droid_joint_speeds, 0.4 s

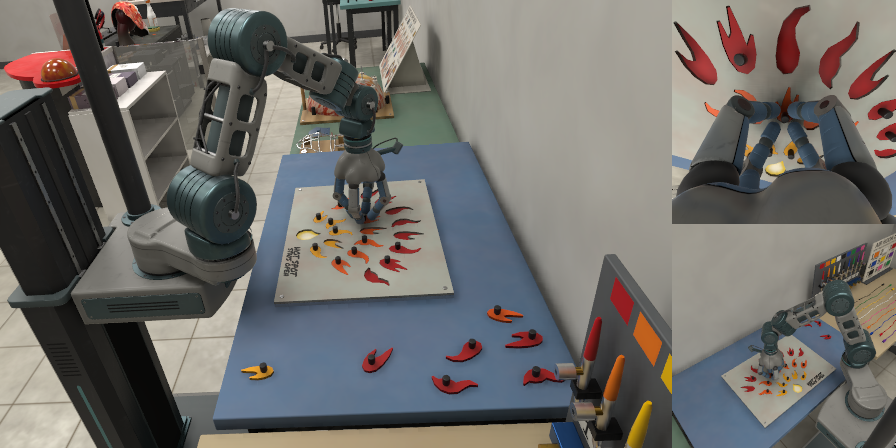R joints 34 -81 21 112 0 47 155, 444 174 34, 0 0 -100, -31 -95 0, 22, tips 0 -20 157, 20 0 157, 0 21 158, -20 0 157. Torso joints 581. Base. Camera 459 -831 642, -7 84 -53, 100 2 -9

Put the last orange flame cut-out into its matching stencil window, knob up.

[0.09, 0.13, -0.11, -0.04, 0.02, 0.14, -0.13, 0.87, 0.000, 0.000, 0.000, 0.000, 0.000, 0.000, 0.000, 0.000, 0.000, 0.000, 0.000, 0.000, 0.000, 0.000, 0.000, 0.000]
